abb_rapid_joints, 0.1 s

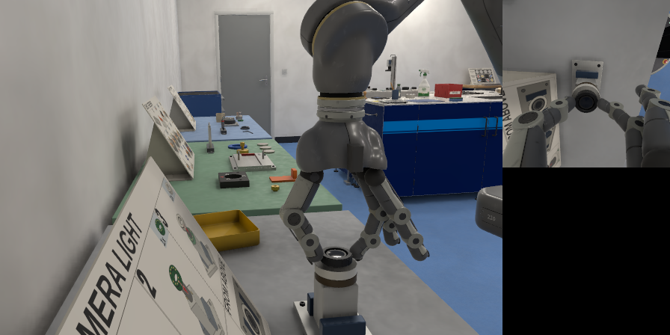R joints 24 26 44 99 -41 75 -164, 587 92 133, 0 0 -100, -98 19 0, 38, tips 0 -31 175, 30 94 177, 0 29 178, -30 105 172. Torso joints 692. Base. Camera 865 568 376, -30 -92 -23, -95 32 -2
MoveAbsJ [24.4,26.0,44.0,98.8,-41.0,74.7,-163.8], vmax, fine, tool0;
g_MoveTo 37.6;
Set_thumb [0.0,-31.5,175.3];
Set_index [30.3,94.5,176.5];
Set_middle [0.0,29.4,178.0];
Set_ring [-30.3,104.6,172.4];
Set_torso [692.2];
Set_base [0.0,0.0,0.0];

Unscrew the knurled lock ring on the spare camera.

MoveAbsJ [23.9,25.9,43.3,98.6,-40.6,74.7,-160.7], vmax, fine, tool0;
g_MoveTo 39.6;
Set_thumb [0.0,-33.5,175.3];
Set_index [30.3,94.4,176.6];
Set_middle [0.0,31.0,178.0];
Set_ring [-30.3,104.5,172.5];
Set_base [0.1,0.0,0.0];
